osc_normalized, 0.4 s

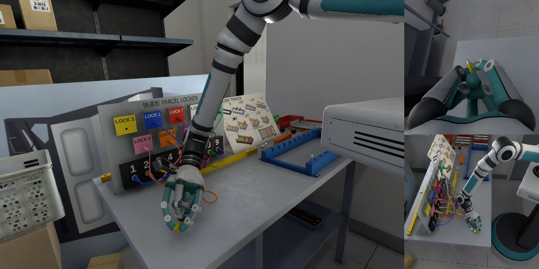R 304 472 46, -68 39 -63, 53 -33 -78, 25, tips 0 17 120, 11 0 146, -15 -21 74, 13 -15 96, -12 0 145. Base. Camera -130 504 386, 94 -23 -27, -26 -96 -7

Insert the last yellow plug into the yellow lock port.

[-0.184, 0.282, 0.217, 0.080, 0.108, -0.062, 0.59, 0.000, 0.000, 0.000, 0.000, 0.000, 0.000, 0.000, 0.000, 0.000, 0.000, 0.000, 0.000, 0.000, 0.000, 0.000, 0.000, 0.000, 0.000]
